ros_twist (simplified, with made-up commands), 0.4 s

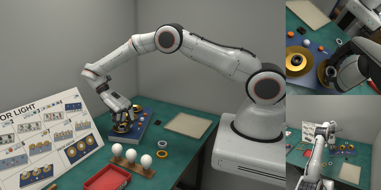R 632 -22 62, 0 -2 -100, -100 0 0, 32, tips 22 38 176, 34 90 178, 9 93 178, -14 60 79, -31 60 72. Base. Camera 151 775 594, 39 -84 -37, -91 -41 -1

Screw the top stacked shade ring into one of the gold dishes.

twist: {linear: {x: -0.003, y: 0.001, z: 0.002}, angular: {x: 0.01, y: 0.00, z: -1.41}}
gripper: {position: 0.017}
thumb: {thumb_x: -0.001, thumb_y: -0.032, thumb_z: 0.008}
index: {index_x: 0.002, index_y: 0.014, index_z: 0.005}
middle: {middle_x: 0.002, middle_y: 0.017, middle_z: 0.006}
ring: {ring_x: 0.000, ring_y: 0.000, ring_z: 0.000}
little: {little_x: 0.000, little_y: 0.000, little_z: 0.000}
cmd_vel: {linear: {x: 0.000, y: 0.000}, angular: {z: 0.000}}
